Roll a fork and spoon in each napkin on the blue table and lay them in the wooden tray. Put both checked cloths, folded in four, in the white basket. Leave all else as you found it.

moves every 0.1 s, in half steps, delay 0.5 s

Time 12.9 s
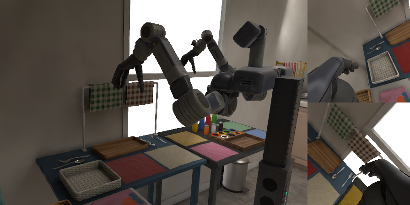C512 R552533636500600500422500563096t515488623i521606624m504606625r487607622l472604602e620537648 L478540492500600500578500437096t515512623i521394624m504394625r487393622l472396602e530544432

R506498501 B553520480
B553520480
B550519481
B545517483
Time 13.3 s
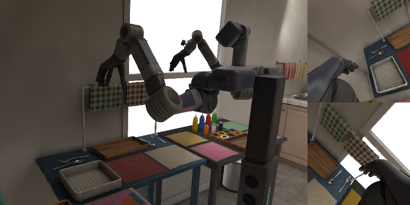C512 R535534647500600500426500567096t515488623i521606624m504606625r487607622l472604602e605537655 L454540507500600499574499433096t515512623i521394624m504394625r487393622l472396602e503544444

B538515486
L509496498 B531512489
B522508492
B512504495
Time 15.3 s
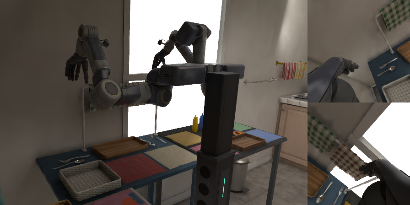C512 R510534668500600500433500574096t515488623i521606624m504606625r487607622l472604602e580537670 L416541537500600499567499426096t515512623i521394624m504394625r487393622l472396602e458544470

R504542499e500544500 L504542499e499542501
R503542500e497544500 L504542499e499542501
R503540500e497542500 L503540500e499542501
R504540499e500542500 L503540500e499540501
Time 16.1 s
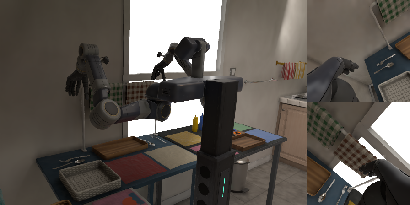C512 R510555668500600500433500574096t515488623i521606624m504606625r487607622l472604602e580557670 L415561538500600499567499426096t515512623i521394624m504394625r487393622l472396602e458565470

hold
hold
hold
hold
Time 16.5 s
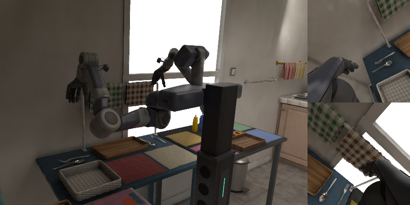C512 R510562669500600500433500574096t515488623i521606624m504606625r487607622l472604602e580564670 L415569538500600499567499426096t515512623i521394624m504394625r487393622l472396602e458571470

R503508503500496500500t500502501i500498501m500497500r500497500l500498501 L501504501r500502500l500501501
R501518504500494500500t500508502i500496501m500498500r500494500l500496502e518508502 L500508506t500492502i500504501m500502500r500504500l500503502
R498534507500488500500t500503501i500497501m500497500r500497500l500498501e530512503 L497516514t500497501i500503501m500503500r500503500l500502501
R497546508501482501500t500506501i500494501m500495500r500495500l500499501e538518503 L495522521t500489503i500507502m500506500r500505500l500503502
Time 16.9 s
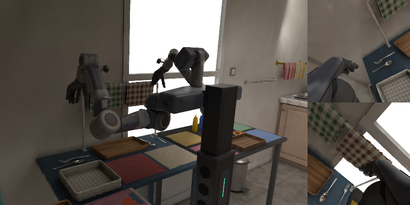C512 R510562668500600500433500574096t515488623i521606624m504606625r487607622l472604602e580565670 L415569538500600499567499426096t515512623i521394624m504394625r487393622l472396602e458572470

R494560511501478501500t500503500i500495500r500496500e547526504 L492530527t500478504i500512503m500509501r500503500
R492570515501474501500t500504500i500495500m500495500r500495500l500496502e539544505 L490536531t500497500i500504500m500505500r500505500l500502501
R491580517501468501500t500503499i500497499m500495500r500496500l500498501e531564504 L487542536500502500500t500499500i500501500m500501500r500503500l500502501
R489586518501466501500t500504500i500496500m500495500r500495500l500495502e523576501 L485548540t500494500i500503500m500502500r500504500l500503502e490512509
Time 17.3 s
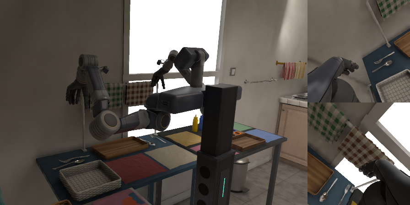C512 R510565669500600500430500572096t515492624i521602625m504604625r488602622l472601604e581566670 L415570539500600499567499426096t515509624i521397625m504395625r488396622l472397603e457573470

R489590521501464501500t500504500i500496500m500495500r500495500l501495502e517582498 L482554543t500503498i500501499e479528519
R488592519504464502500t500506500i500494500m500495500r500495500l501494503e516578494 L481558547t500504498i500500499m500504500r500504500l500503502e478538526
R488594519504464502500m500495500r500495500l500495502e515576489 L479562551501502501500t500507498i500499499m500504500e479534527
R489590518503462503500t500505500i500495500m500495500r500495500l500494502e511570485 L479564554t500500499m500501500r500505500l500502501e479528527
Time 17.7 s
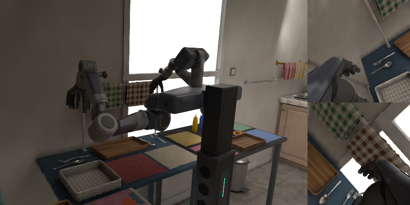C512 R507579672500600501418499558086t515497625i521597626m504599625r488598622l472599605e590572671 L412578545500600499567499426077t515496627i521405627m504402626r488401622l472401605e455576472

R491586517501464501500t500504500i500496500m500495500r500495500e505562485 L479568557t501483501i500509501m500505500r500503500e477532532
R491580517503466500500t500505500m500499500r500495500l500495501e501552486 L477570558t500496500i500503500r500504500l500504502e477532534
R491570514503468500500t501519499i500490500m500496500r500496500e496542487 L475572558500502500500t500499499i500502499e477532537
R494560511503470500500t500504500i500495500m500495500r500495500l500496500e493534490 L475572558t500502499i500500499m500504500r500504500l500504501e480532540
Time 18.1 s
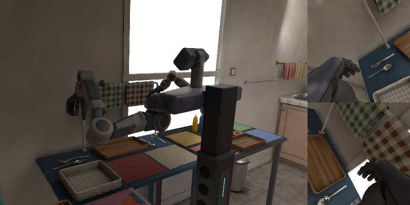C512 R504599676499600503406498533074t515502624i521591625m504592625r488592622l473594607e595589670 L408590555501600499566499425079t515499625i521405626m504405626r488405622l472405607e451582476

R495554510503474500500t500502500r500497500l500497500e492528491 L476572560i500502500e481532542
R495550510503474500500t499497500i500499500m500495500r500496500l500497500e490522492 L476572560t500495500r500505500l500504500e482532543
R497546508503474500500t500503500i500498500m500499500l500498500e487518495 L476570560501502501500t501481499i500510500m500505499e484530545
R495546507501474501500t500512499i500493500m500498500r500497500l500497500e486514497 L477570558t500496500i500503500m500505500r500505500l500504500
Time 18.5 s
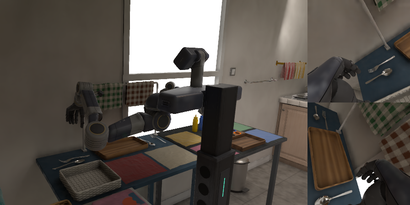C512 R501618680497600504400497507064t515508624i521586625m504588625r488586622l472587609e596603667 L402606568501600499566499425067t515492625i521410626m504410626r488409622l472408608e446588483

R495546510503472500500t500502500i500499500r500498500 L478568556i500503500r500503500
R497546508503472500500t501512498i500493499m500494499r500497500l500497500 L476566554t499499500i500502500m500502500r500504500l500503500
R495546507503472500500t500497500i500499500m500497500r500497500 L479564551t500488498i500507499m500503499l500502500
R497544508503474500500t500502500i500498500m500499500r500496500l500496500 L481558547501502501500t500498500i500504500m500505500r500504500l500504500
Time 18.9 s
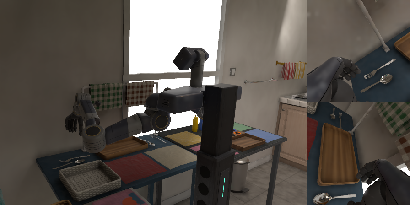C512 R500631683497600505401498484052t515514624i521580625m504582625r488581622l472583609e594610665 L396624583501600499565499424060t515488624i521413626m504414625r488415621l472413609e441597494

R497540506501476499500t500511498i500493499m500497500 L481554544t500501500i500501500m500501500
R498536507501476499500t500500501i500498500m500495500r500497500l500496500 L484550542t500496500i500504500m500503500r500504500l500504500e495512542
R497532506503478500500 L487544536t500501500i500504500m500503500
R498528504503482500500t499494501i500501501m500496500r500497500l500497500 L487538531t500494500i500504500m500503500r500505500l500504500
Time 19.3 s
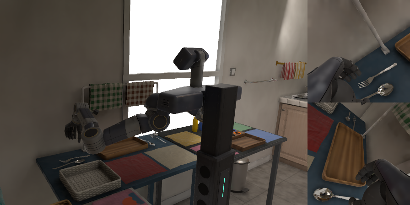C512 R498642685496600506407498463037t516524623i521574625m504578625r488577622l472579609e591613664 L390639595501600499564499423048t515482624i521419626m504418625r488419622l472417609e439603505

R500524503503484500500t500503499i500498500m499500500r500497500 L489530526t501482496i500510498m500507499
R500518503503486500500t501513497i500494499m500499499r500496500l500497500 L492524521t500498500i500505500m500505500r500505500l500505500
R501512501501492499500t500501500i500499500m500499500 L497516514m500504500
R501506501500496500500t501511498i500493499m500495500 L498510507t500504501i500500501m500500501
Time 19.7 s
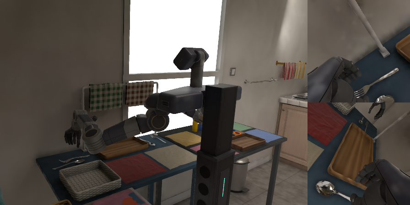C512 R497650687495600506414499449031t515527624i521571625m504575625r488574622l472576609e587614664 L386649604501600500564499423042t515479624i521423625m504421625r488422622l472421609e438605512

Rt499494502i500501501m500498501 L500502503t500504501i500499500m500501500
R501500499t500504500i500497500m500499500
Rt499492502i500503501m500499501
Ri500502500m500499500
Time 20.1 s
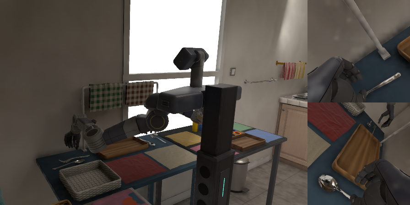C512 R497655688495600507421500439025t516531623i521568625m504572624r488570622l472572609e583614664 L384656610501600500564499423029t515473623i521430625m504428625r488428622l472426609e437608520

hold
Rt500498500
R503498497
L503496497
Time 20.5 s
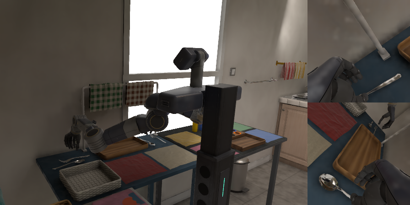C512 R497655688494600507421500438023t515530624i521567625m504570625r488569622l472572609e582614664 L384657610500600500564500423032t515476624i521429625m504429625r488429622l472427609e438608521

hold
hold
hold
R501508499497500500500t500504499i500499500m500499500r500499500l500498500 L503508500501500501500t500498500i500501500r500501500l500501500
R501518499494500500500t501509498i500496499m500498499r500498500l500497500 L504518502t500490498i500504499m500502499r500502500l500502500
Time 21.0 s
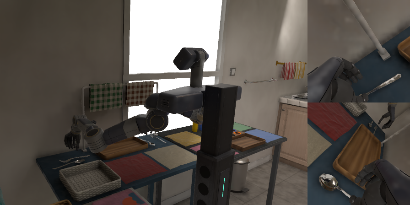C512 R497655688495600507421500438029t515525625i521569625m504569625r488569622l472572609e583614664 L384657610500600500564500423033t515477624i521429625m504429625r488429622l472427609e438608521

R500532497491500502500t500504500i500499500m500499500 L507530502503500503500t500497500i500501500m499500500
R499540499489500502500t501511498i500494499m500497499r500497500l500498500 L507538505t501488497i500506499m500503499r500503500l500503500
R500542500490500501500t500501500i500499500m500499500e483506496 L506540503503500503500t500503501i500501501m500502501e507516505
R501538499493500501500t501513496i500492498m500496499e486504497 L504536502t500494499i500503500m500501500
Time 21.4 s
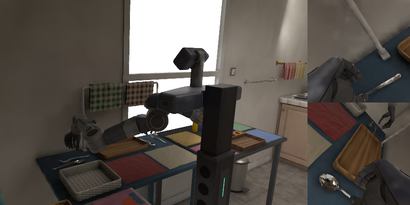C512 R497656688495600507421500438029t515525624i521569625m504569625r488569622l472572609e583614664 L384657610500600500564500423033t515477624i521429625m504429625r488429622l472427609e438608520

R501530499t500497501i500501501m500500501 L503528500t501484495i500509498m500505499
R501524499t499493502m500499501 L503522500t500499500i500502500m500501500
R501522499 L501520499t499509502i500498501m500501501
R501520499 L501516499
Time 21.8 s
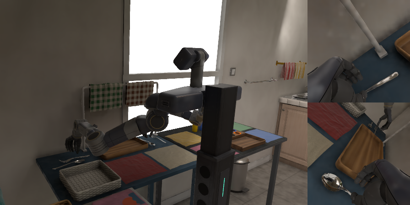C512 R496663687494600499421495439017t516534623i521565625m504567625r488567622l472569609e580617662 L384664611499600502564502423021t516468623i521433625m504431624r488432622l472429609e439612521

R501514499 L503512500
R501508499 L503508500
R501504499
R501500499
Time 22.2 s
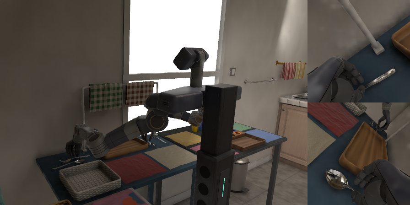C512 R496670687493600497421493439018t515532624i521564625m504565625r488566622l472568609e578618661 L385670611498600502564503423010t516461621i521438624m504434624r488433621l472430609e440614521

hold
hold
R500500497 L501500499
R499502496t500505500i500495500m500496500r500496500l500495500 L500502500t501496500i500505500m500505500r500504500l500504500
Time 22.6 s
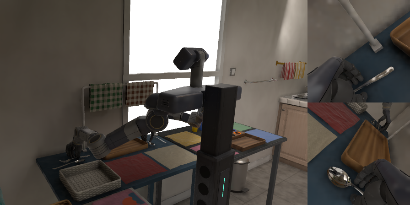C512 R496673687493600497421493439021t515529624i521565626m504565625r488566622l472568609e578619660 L385673612498600502564503423025t515473624i521434626m504433625r488433621l472430609e441616522

R499502496m500495500r500495500 Lt500495500i500506500r500505500l500505500
Rt500506500i500494500m500495500r500495500l501494500 Li500506500m500506500l501505500
Rt500506500i500494500m500495500r500495500l501494500 Lt500495500i500506500m500506500r500505500l501505500
Rt500506500i500494500m500495500r500495500l500494500 Lt500495500i500506500m500506500r500505500l500505500
Rt500506500i500494500m500495500r500495500l500495500 Lt500495500i500506500m500506500r500505500l500504500
Rt500506500i500494500m500494500r500495500l500495500 Lt500494500i500507500m500506500r500505500l500505500
Rt500507500m500494500r500495500l500495500 Lt500493500m500506500r500505500l500505500
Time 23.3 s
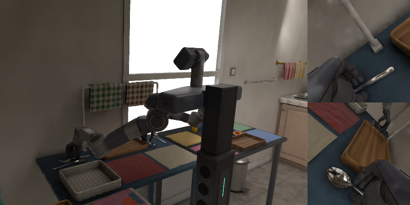C512 R496673687493600497421493439016t515531625i521562626m504562626r488563622l472565609e577619660 L385673612498600502564503423020t515472624i521437626m504437626r488436622l472433609e441616522

Rt501507498i500496499m500498499r500492500l500493500 Lt500493499r500505500l500505500
Rt501513495i499493497m500498498 L501504499t501493498i500505498m500501499r500509500l500509500
Rt502517493i499491496m500498498r500496499 Lt501487495i499507497m500502497
Rm500497498r500498499 Lt502482493i499509496m500503497r500502499
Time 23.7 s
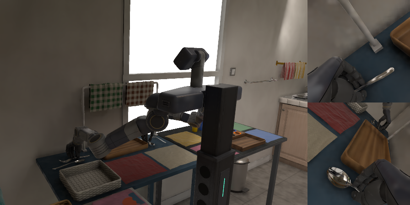C512 R496673687494600497421493439004t515536625i521555626m504556626r488557622l472558609e577619660 L385673612498600502564503423009t515468625i521444626m504443626r488441622l472439609e441616522

Rt501513495i500492497m500497499r500497499l500499500 Lr500503499
Rt501511496 Lt502484494
Ri499491497 Lr500502499
Lr501504498
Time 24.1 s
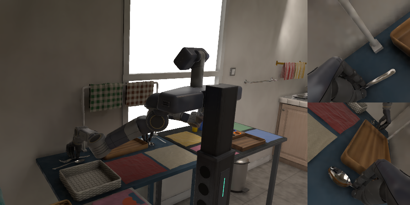C512 R496673687494600497421493439000t515539625i521552626m504553625r488550622l472551610e577619660 L384673612498600502563503423004t515467626i521447626m504447626r488447622l472446609e441615522

R501498499 Lt501484495
Rt501512495r501497499
hold
hold
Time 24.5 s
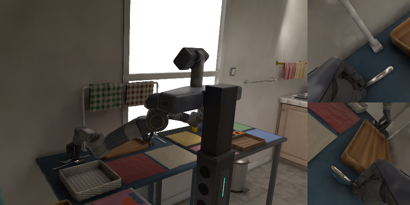C512 R496674687493600497421493439000t515543623i522552626m504551624r487548622l472549609e577619660 L384673612498600502563503423003t515465624i521447626m504448625r487449623l472451609e441616522

R501496499 L501500499
R501492499 L501496499
R503486500 L501490499
R503480500 L501482499
